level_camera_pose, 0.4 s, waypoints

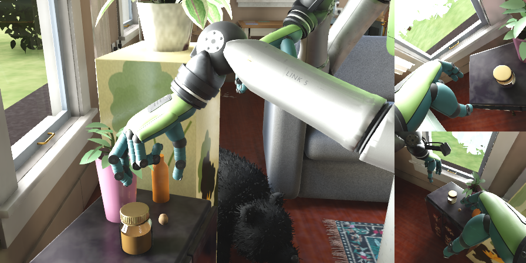R 150 197 770, -1 89 -46, -99 -6 -9, 96, tips 15 -12 123, 21 106 124, 4 106 125, -13 107 122, -28 104 102. L -69 283 556, 0 100 -1, 99 0 13, 63, tips 15 -9 125, 24 -87 126, 6 -87 125, -10 -40 66, -21 -39 59. Camera 492, 0 36 93, 100 0 0
R538549442499589454401494491096t500500500i500500500m500500500r500500500l500500500 L483571389500600499599500513063t500500500i500500500m500500500r500500500l500500500

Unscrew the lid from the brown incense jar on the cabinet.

R543574434494563423400492502096 L476580402500600499600500510068t500504500i500499500m500498500l499500500
